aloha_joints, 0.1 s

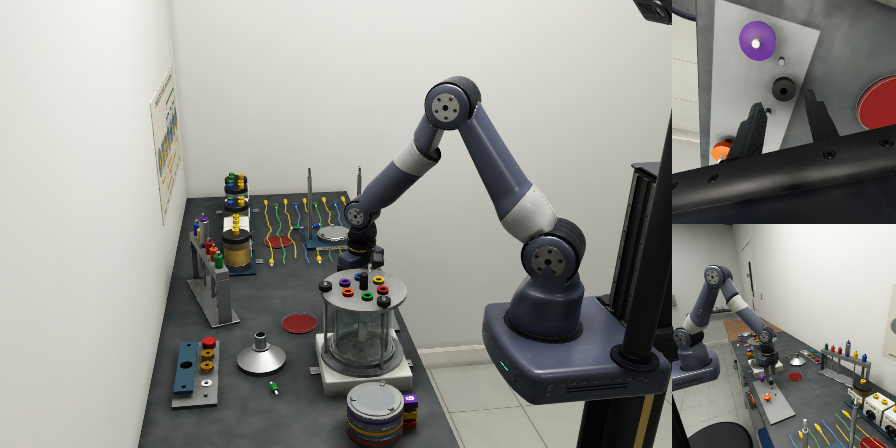R joints 35 45 94 0 40 23, 415 -250 919, 1 0 -100, 86 52 1, 40. Torso joints 582. Base. Camera 673 1135 1713, -13 -91 -39, -99 14 0
[0.614, 0.781, 1.649, 0.004, 0.703, 0.409, 0.36, 0.582, 0.000, 0.000, 0.000]

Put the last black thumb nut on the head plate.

[0.614, 0.809, 1.651, 0.004, 0.672, 0.410, 0.36, 0.582, 0.000, 0.000, 0.000]
